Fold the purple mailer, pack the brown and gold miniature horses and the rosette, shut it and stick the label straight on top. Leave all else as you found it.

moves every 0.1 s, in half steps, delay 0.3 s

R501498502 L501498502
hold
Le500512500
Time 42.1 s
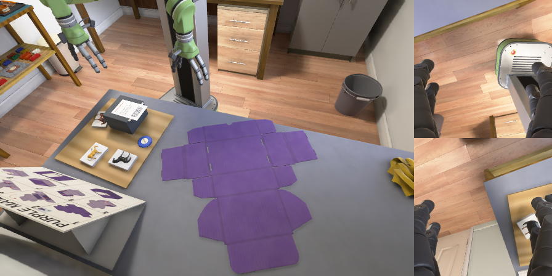C554 R375622440500600500580500440126t518426647i518574647m482574647r482426647e386575515 L477637433500600500420500561126t518574647i518426647m482426647r482574647e470588509

Re500498500 Le501518497
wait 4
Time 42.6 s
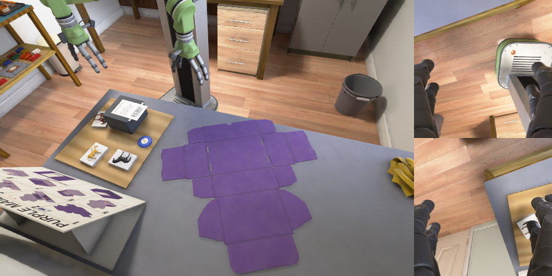C554 R375622440500600500580500440126t518426647i518574647m482574647r482426647e386575515 L477637433500600500420500560126t518574647i518426647m482426647r482574647e470590509

B500501500
B500505501
B500511503
B500517505
L504502499 B499523507
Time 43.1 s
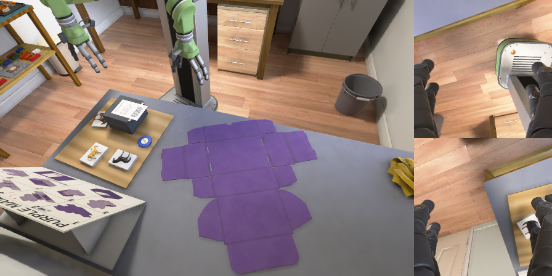C554 R375622440500600500580500440126t518426647i518574647m482574647r482426647e386574515 L477637433500600500420500560126t518574647i518426647m482426647r482574647e470590508

B499528508
B499533510
B499538511
R501500502 B499543512
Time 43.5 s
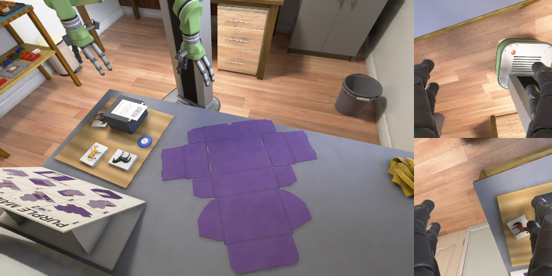C554 R383622434500600500581500441126t518426647i518574647m482574647r482426647e392574510 L485637429500600500419500559126t518574647i518426647m482426647r482574647e475590505

B499547513
B498551515
B498555516
B498559517
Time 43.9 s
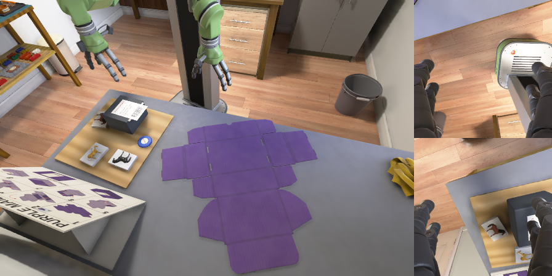C554 R400622423500600500583500444126t518426647i518574647m482574647r482426647e406575500 L502637421500600500418500557126t518574647i518426647m482426647r482574647e489590497

B498561518
B498563518
B498564518
B498566519
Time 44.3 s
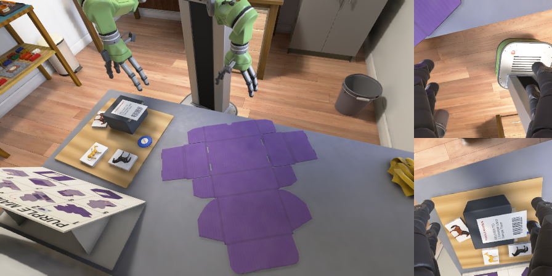C554 R426623408500600500585500448126t518426647i518574647m482574647r482426647e426575485 L528637411500600500415500552126t518574647i518426647m482426647r482574647e510590486

B498567520
B498567520
B498567519
B498566519
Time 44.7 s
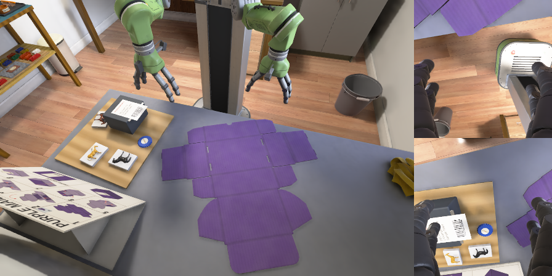C554 R456623391500600500588500452126t518426647i518574647m482574647r482426647e452575469 L557637400500600500412500548126t518574647i518426647m482426647r482574647e535590474

B498565519
B498563518
B498561517
B498557516
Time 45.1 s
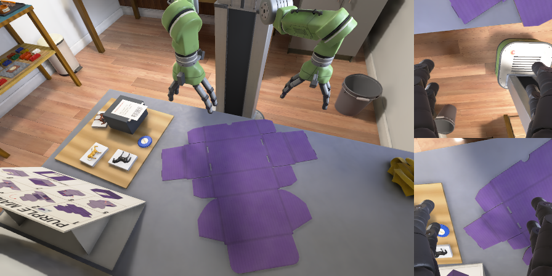C554 R488623376500600500591500458126t518426647i518574647m482574647r482426647e479575453 L589637390500600500410500543126t518574647i518426647m482426647r482574647e562590463

B498554516
B498551515
B498547514
B499542512
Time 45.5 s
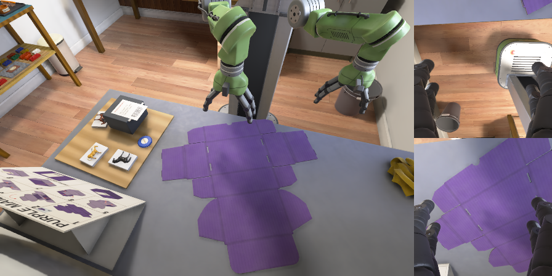C554 R517623364500600500593500462126t518426647i518574647m482574647r482426647e505575441 L617637383500600500408500538126t518574647i518426647m482426647r482574647e587590455

B499537511
B499532509
B499527508
B500522506
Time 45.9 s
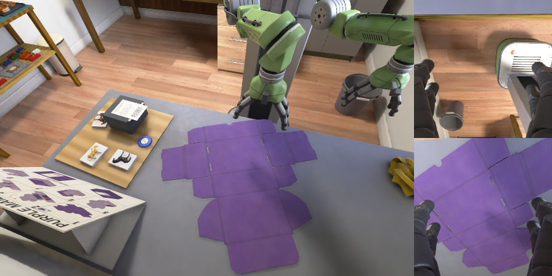C554 R539622356500600500594500466126t518426647i518574647m482574647r482426647e525575432 L639637379500600500406500534126t518574647i518426647m482426647r482574647e607590450

B500516505
B500510503
B500505501
hold
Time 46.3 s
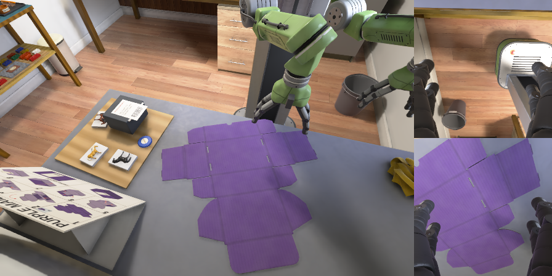C554 R552622352500600500595500468126t518426647i518574647m482574647r482426647e538575427 L651637377500600500405500532126t518574647i518426647m482426647r482574647e619590447

hold
hold
hold
hold
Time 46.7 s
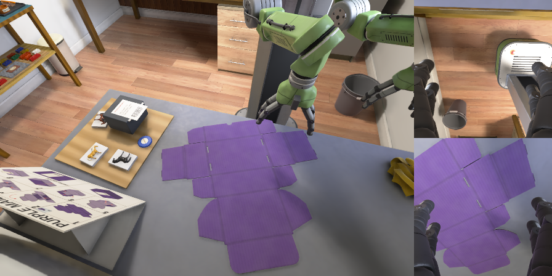C554 R554623351500600500595500468126t518426647i518574647m482574647r482426647e541575426 L653637377500600500405500532126t518574647i518426647m482426647r482574647e622590446

R501498502 L501498502
Re499504498 Le501506497
Re499510498 Le501512497
Re501514496 Le503516495
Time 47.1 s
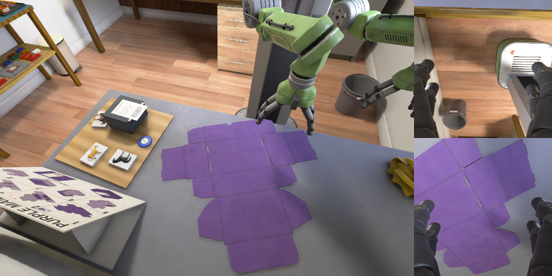C554 R554623351500600500595500468126t518426647i518574647m482574647r482426647e541575426 L653637377500600500405500532126t518574647i518426647m482426647r482574647e622590446

Re501510496 L499500503e503512495
hold
Re501500497 Le501502497
hold
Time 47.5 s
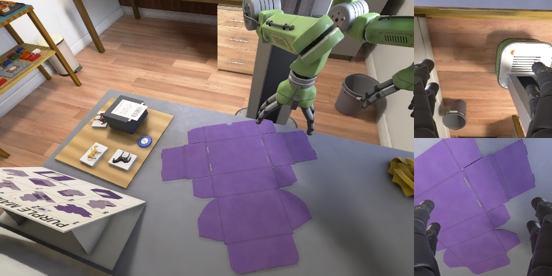C554 R554623351500600500595500468126t518426647i518574647m482574647r482426647e541576425 L653637377500600500405500532126t518574647i518426647m482426647r482574647e622592446

hold
R499500503
hold
R494500502
R485502498497498505500
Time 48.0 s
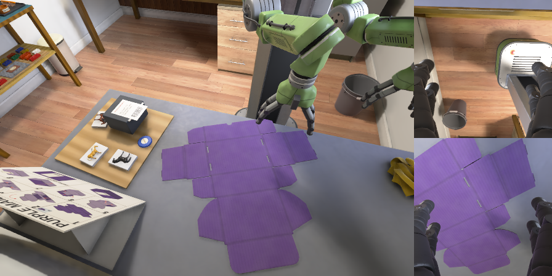C554 R554622351500600500595500468126t518426647i518574647m482574647r482426647e541577425 L653637377500600500405500532126t518574647i518426647m482426647r482574647e622593445

R470504493495496510500
R456506487493494517500
R438506484491492524500
R423506480490488528500
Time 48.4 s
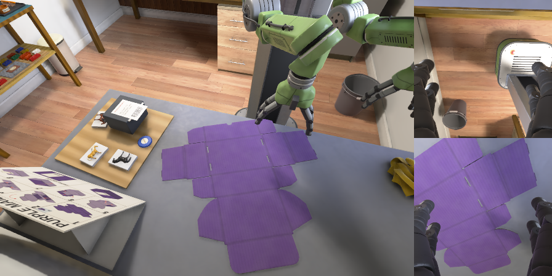C554 R553623351499600500595501468126t518426647i518574647m482574647r482426647e540577425 L653637377500600500405500532126t518574647i518426647m482426647r482574647e622593445

R407504477490486535500
R394498475490484541500
R383490474490480549500
R373480475492478555500
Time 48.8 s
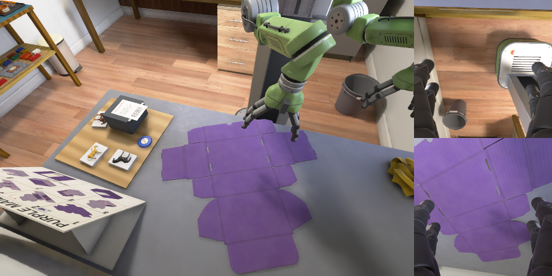C554 R540624347484598493596514474126t518426647i518574647m482574647r482426647e539578426 L653637377500600500405500532126t518574647i518426647m482426647r482574647e622593445

R366468475494474561500
R362454476498470568500
R365440478504468574500
R372430480510466579500
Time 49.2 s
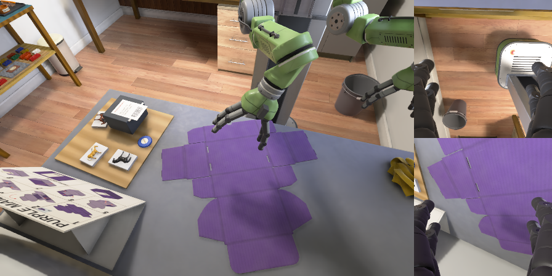C554 R515622340454587483589544485126t518426647i518574647m482574647r482426647e537580427 L653637377500600500405500532126t518574647i518426647m482426647r482574647e622593445

R386418477518464583500
R400410477526464588500
R421408475533462592500
R445412471540462594500
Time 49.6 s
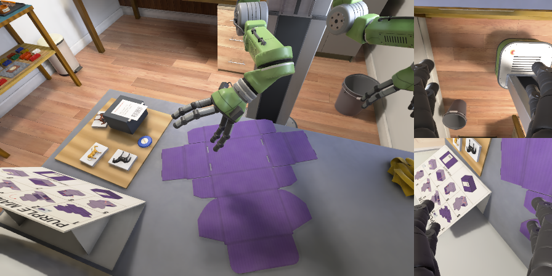C554 R487610335423556471558581505126t518426647i518574647m482574647r482426647e534584430 L653637377500600500405500532126t518574647i518426647m482426647r482574647e622593445

R469422468549462596500
R492440463556462598500 L501498502
R512466458564462597500
R529496457571462599500
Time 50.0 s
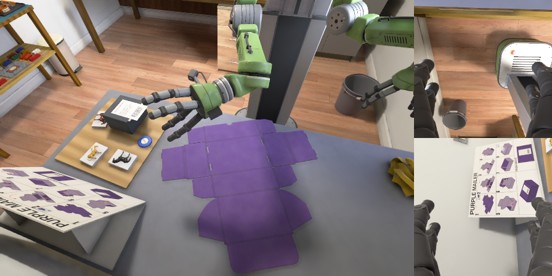C554 R469590328411510455494594534126t518426647i518574647m482574647r482426647e530587433 L653637377500600500405500532126t518574647i518426647m482426647r482574647e622593445

R540530460577464597500
R544568467583464596500
R538598480585464589500
R517618495583466577500
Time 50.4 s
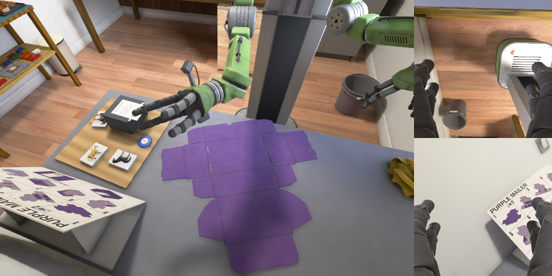C554 R471582319431480430430543557126t518426647i518574647m482574647r482426647e528590438 L653637377500600500405500532126t518574647i518426647m482426647r482574647e622593445

R494624508580470561500
R483618518580472554500e482494504
R485602517579468559500e481494493
R489586518577462566500e480490483
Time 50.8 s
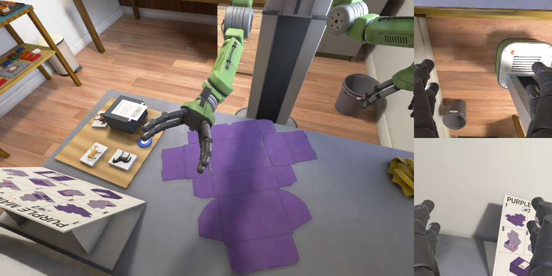C554 R479601313461495408416461537126t518426647i518574647m482574647r482426647e526592444 L653637377500600500405500532126t518574647i518426647m482426647r482574647e622593445

R494570521574454567500e480480477 Le500500500
R498556521570444570500
R508528512562434571500
R520506502550428566500
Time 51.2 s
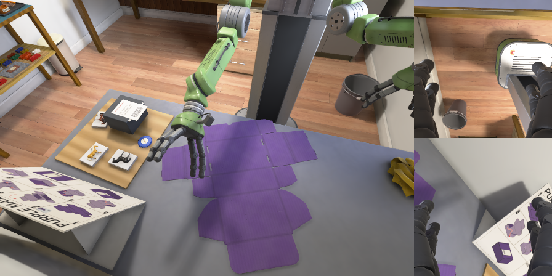C554 R476624316476534409441420486126t518426647i518574647m482574647r482426647e522591443 L653637377500600500405500532126t518574647i518426647m482426647r482574647e622594445

R526490496542426560500
R527484498536426556500
R522480504531428553500
R519480509528428548500
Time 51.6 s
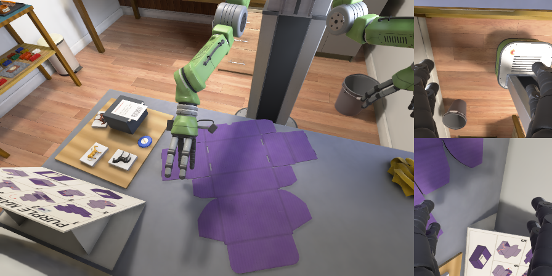C554 R478632319489563423503423437126t518426647i518574647m482574647r482426647e518586437 L653637377500600500405500532126t518574647i518426647m482426647r482574647e622594445

R516478510524430543500
R514476510523434539500
R510478512522438535500
R508476512518442530500
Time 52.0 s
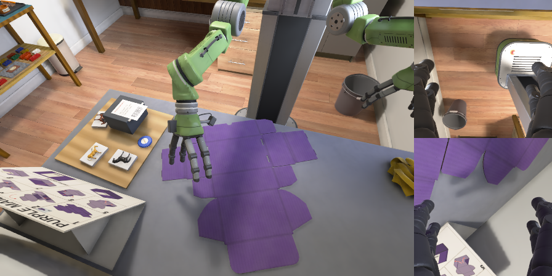C554 R483629319499577436563451440126t518426647i518574647m482574647r482426647e516582430 L653637377500600500405500532126t518574647i518426647m482426647r482574647e622594445

R507478515515446527500
R504480513514452523500
R502482512512458519500
R502484512509466516500
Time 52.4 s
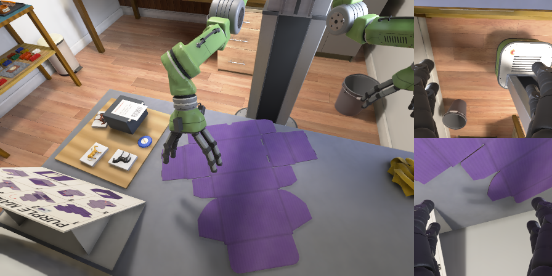C554 R485625322503586449594479471126t518426647i518574647m482574647r482426647e514577424 L653637377500600500405500532126t518574647i518426647m482426647r482574647e622594445

R501486510508472512500
R500488508505478509500
R499490504504486505500
R501494504501494504500
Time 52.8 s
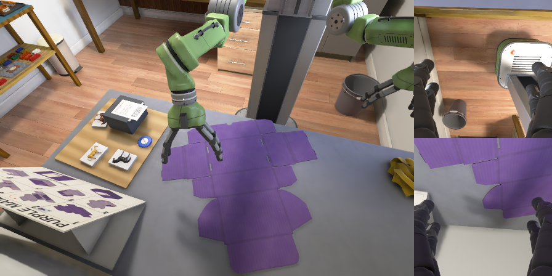C554 R486622324505591458600495501126t518426647i518574647m482574647r482426647e513574421 L653637377500600500405500532126t518574647i518426647m482426647r482574647e622594445

R501498502501498502500
R501500504
hold
hold
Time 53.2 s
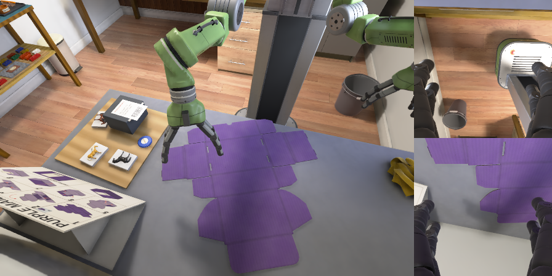C554 R486620325505592461599500512126t518426647i518574647m482574647r482426647e513573420 L653637377500600500405500532126t518574647i518426647m482426647r482574647e622594445

hold
hold
hold
R501496504
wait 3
Lt500501500i500499500m500499500r500501500
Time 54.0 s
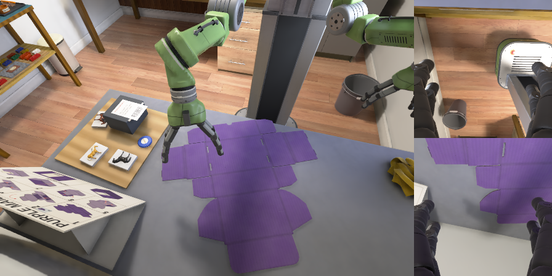C554 R486620326505592461599500513126t518426647i518574647m482574647r482426647e513573420 L653637377500600500405500532126t518574647i518426647m482426647r482574647e622594445

Lt500506497i500494497m500494497r500506497
Lt500515490i500484491m500484491r500516491
Lt500522485i500477486m500477486r500523486
Lt500521484i500478485m500478485r500522485
hold
Lt500504496
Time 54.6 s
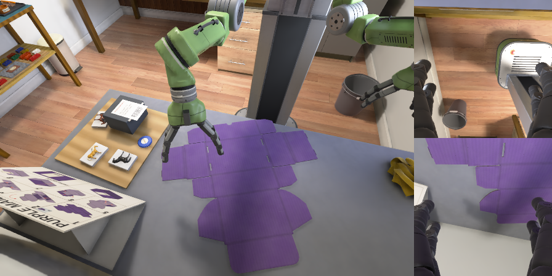C554 R486620326505592461599500513126t518426647i518574647m482574647r482426647e513573421 L653637377500600500405500532126t518581643i518419643m482419643r482581643e622594445

Lt500500499
hold
R492500494t500504500i500496500m500496500r500504500 L491494490t500496503i500504503m500504503r500496503
R465506469502500499500t500509500i500491500m500491500r500509500 L464478453t500491507i500511506m500511506r500489506
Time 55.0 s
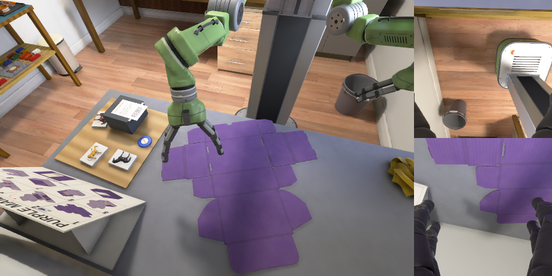C554 R486620326505592461599500513126t518426647i518574647m482574647r482426647e513573421 L653637377500600500405500532126t518601627i518398629m482398629r482602629e622594445

R440510448504500501500t500512500i500489500m500489500r500511500 L440464416t500488510i500513508m500513508r500487508
R428512437504500501500t500510500i500489500m500489500r500511500 L428460399t500488509i500512507m500512507r500488507
R436512443504500501500t500507500i500489500m500489500r500511500e469462455 L425462402500498500500t500488509i500511508m500511508r500489508e513462422
R461502468t500505500i500489500m500489500r500511500 L422464411498494501500t500489507i500512508m500512508r500488508e504464425
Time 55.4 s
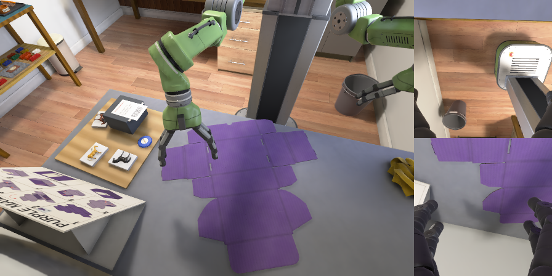C554 R481621322505592462599500513118t518433647i518567647m482567647r482433647e511571417 L648634371500600500405500532126t518594632i518405634m482405634r482595634e624593443

Rt500505500i500490500m500490500r500510500 L417468421496490501500t500490506i500512507m500512507r500488507
R499492504t500506500i500496500m500496500r500504500 L413474431497486503500t500491504i500513505m500513505r500487505
Rt500507500i500497500m500497500r500503500 L407482439497482503500t500493503i500512503m500512503r500488503
Rt500499500i500494500m500494500r500506500 L399488446494476502500t500494501i500510501m500510501r500490501
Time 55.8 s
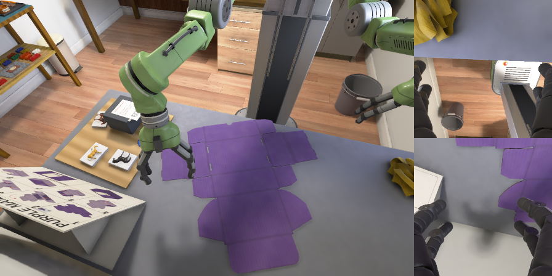C554 R470623312505594465599499513094t518443647i518553647m482553647r482447647e502562404 L632627350501600501404501530126t518579643i518419643m482419643r482581643e627586426

Rt500509500i500479498m500479498r500521498 L394494450494472502500t500495500i500511500m500511500r500489500
Rt500502500i500500499m500500499r500500499 L391498455494470502500t500495500i500512500m500512500r500488500
Rt500503500i500506500m500506500r500494500 L391498459494468502500t500492500i500512500m500512500r500488500
L389500461494468502500t500490500i500512500m500512500r500488500
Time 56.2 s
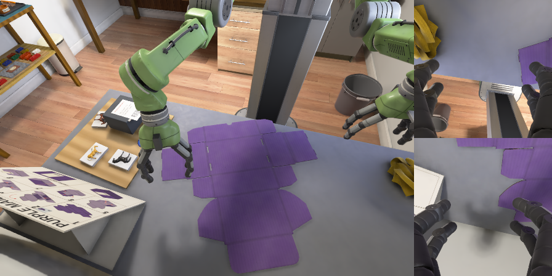C554 R471623312505593465599500513082t518448647i518546647m482546647r482454647e502561404 L612624337501600498401501515119t518570647i518434647m482434647r482566647e624581413

L399500467494470502500t500491500i500505500m500505500r500495500
L437498480496482501500t500492500i500505500m500505500r500496500
Lt500491500
R503498503 Lt500499500i500506500m500506500r500494500
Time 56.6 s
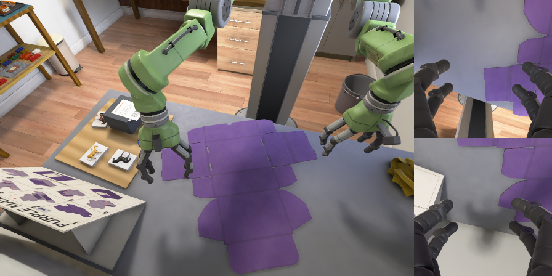C554 R470623312505593465599500513079t518452647i518547647m482547647r482453647e502561404 L588624328501600496400501493094t518559647i518449647m482449647r482551647e615577403

L505500503499500503500t500491500i500519499m500519499r500480499
Lt500498499i500499500m500499500r500500501
L503500501t500498499i500494500m500494500r500506500
L503500501t500501500
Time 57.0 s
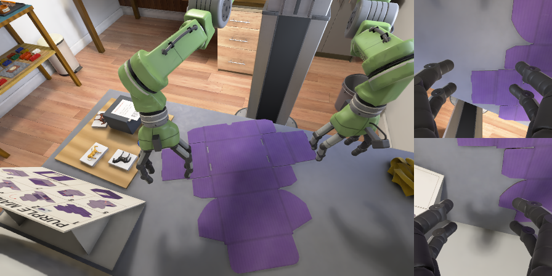C554 R470623312505593465599500513079t518452647i518548647m482548647r482452647e502561404 L583623326501600495401501488081t518552647i518454647m482454647r482546647e612575400

hold
hold
hold
R501502504 L503504503
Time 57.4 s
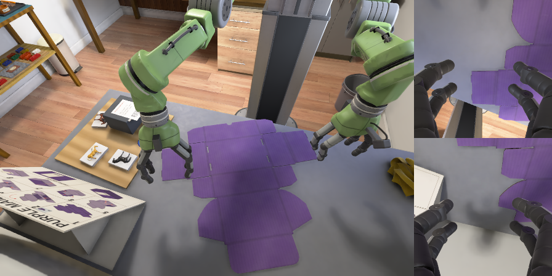C554 R470623312505593465599500513079t518452647i518548647m482548647r482452647e502561404 L583624326501600495401500488079t518548647i518453647m482453647r482547647e612575400

R501514504e499514496 L501516504e499516496
R501532504e499532496 L501532502e499534496
R503546501e499542496 L501546502e499546496
R503554501e499542496 L500554500e499548498
R503548501e499542496 L501550502e499546498
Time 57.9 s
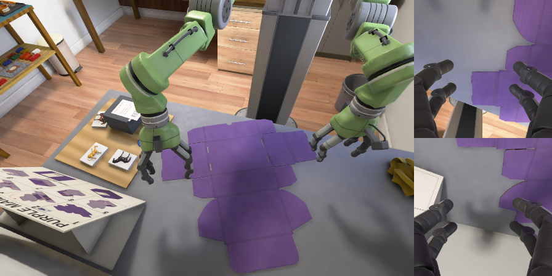C554 R470625312505593465599500513079t518452647i518548647m482548647r482452647e502562404 L583626327501600495401500488080t518548647i518452646m482452646r482548647e612576400

R501544504e499542498 L503544501e499544496
R501540504e499542498 L503540503e499544496
R501542504e499542498 L501540502e499544496
R501538502e499540496 L501538502e499544496
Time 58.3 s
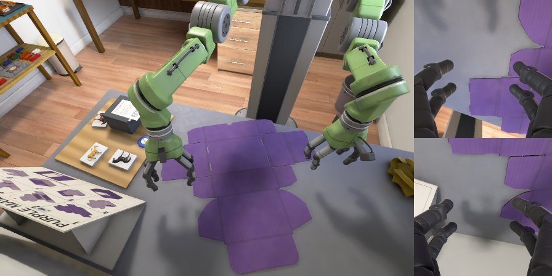C554 R470636312505593465599500513079t518452647i518548647m482548647r482452647e502572404 L583637326501600495401500488080t518548647i518452646m482452646r482548647e612586400

R501528502e499536496 L501530502e498538494
hold
R503500503
hold
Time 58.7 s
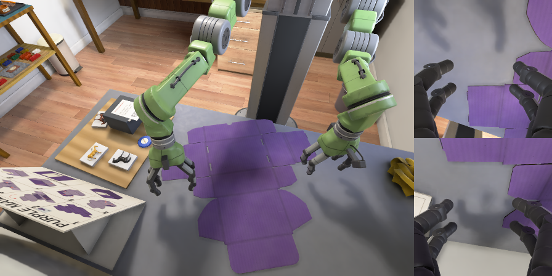C554 R470645312505593465599500513079t518452647i518548647m482548647r482452647e502582404 L583646326501600495401500488080t518548647i518452646m482452646r482548647e612596400

hold
hold
R495520510504500501500 L496522508
R491540518509500501500 L490542516
